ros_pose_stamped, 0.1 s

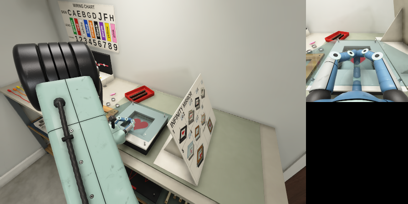R 493 61 961, 84 -53 -12, -51 -70 -49, 0, tips 0 -6 143, 4 3 142, -10 6 144. Base. Camera 9 0 1445, 79 -7 -61, -6 -100 3
pose: {position: {x: 0.4933, y: 0.0612, z: 0.9609}, orientation: {x: 0.643, y: -0.384, z: 0.663, w: 0.014}}
gripper: {position: 0.0000}
thumb: {thumb_x: 0.0000, thumb_y: -0.0059, thumb_z: 0.1429}
index: {index_x: 0.0041, index_y: 0.0032, index_z: 0.1425}
middle: {middle_x: -0.0101, middle_y: 0.0056, middle_z: 0.1442}
base: {forward: 0.0000, left: 0.0000, turn_left: 0.000}

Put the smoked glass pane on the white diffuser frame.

pose: {position: {x: 0.4779, y: 0.0690, z: 0.9672}, orientation: {x: 0.659, y: -0.393, z: 0.641, w: 0.011}}
thumb: {thumb_x: 0.0000, thumb_y: -0.0124, thumb_z: 0.1444}
index: {index_x: 0.0086, index_y: 0.0046, index_z: 0.1435}
middle: {middle_x: -0.0092, middle_y: 0.0055, middle_z: 0.1431}
base: {forward: 0.0001, left: 0.0002, turn_left: 0.000}
